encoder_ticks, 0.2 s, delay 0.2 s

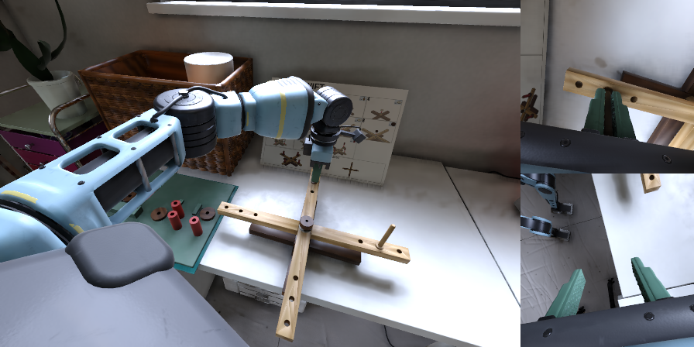R joints 111 45 -67 92 102 -97 -63, 533 -211 181, -13 33 -93, 93 37 0, 62. L joints 120 26 -94 59 91 -85 -31, 661 226 91, 0 -1 -100, -90 -43 0, 9. Torso joints 337. Base. Head 39 41. Camera 202 53 510, 58 48 -66, 64 -77 0
3310,2559,1288,3097,3207,948,1330,62,3416,2343,982,2722,3086,1078,1692,9,337,0,0,2048,2497,2519

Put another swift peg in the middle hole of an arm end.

3310,2559,1288,3097,3207,948,1330,62,3417,2343,982,2722,3086,1078,1693,25,337,0,0,2048,2496,2519
